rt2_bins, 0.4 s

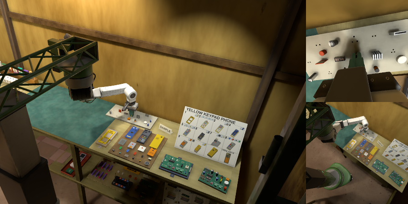R 856 -18 878, 14 1 -99, 7 -100 0, 4. Base. Camera -507 -770 2084, 76 32 -57, 43 -90 7

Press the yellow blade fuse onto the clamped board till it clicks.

0 114 106 169 128 128 128 255 128 128 128
